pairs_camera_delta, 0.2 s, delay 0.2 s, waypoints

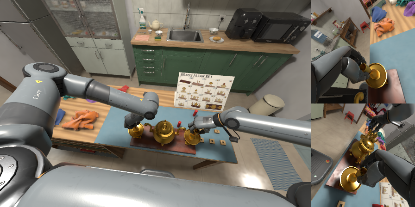R 232 159 589, 0 60 80, -96 -21 16, 25, tips 16 25 124, 25 66 124, 6 66 124, -14 43 56. L -128 123 617, -1 62 79, 95 -25 21, 25, tips 17 -26 123, 25 -68 124, 6 -65 124, -14 -43 57. Base. Camera 773, 0 -60 -80

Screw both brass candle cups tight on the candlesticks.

R: position x=+0 y=+0 z=+0 rotation rx=+0.4 ry=-21.2 rz=-28.4 grip=+9 thumb thumb_x=+0 thumb_y=-5 thumb_z=+0 index index_x=+1 index_y=+6 index_z=+0 middle middle_x=+0 middle_y=+6 middle_z=+0 ring ring_x=+0 ring_y=+0 ring_z=+1 | L: position x=-2 y=-2 z=+1 rotation rx=+0.8 ry=-21.5 rz=-28.2 grip=+9 thumb thumb_x=+0 thumb_y=+6 thumb_z=+0 index index_x=+1 index_y=-6 index_z=+0 middle middle_x=+0 middle_y=-7 middle_z=+0 ring ring_x=+0 ring_y=+1 ring_z=+1
